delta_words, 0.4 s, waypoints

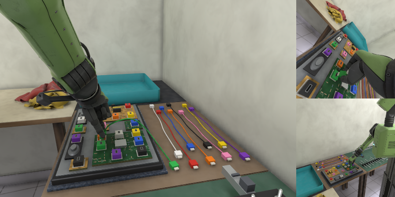R -136 269 509, 25 97 4, -15 -1 99, 7, tips 15 32 125, 15 62 126, 6 45 63, -10 43 56. Base. Camera 359, 0 32 95, 100 1 0

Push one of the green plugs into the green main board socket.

R right 1 down 9 tipaway 1 tipright 2 close 7t500509498i501491498m500500501r500500500 B500500500
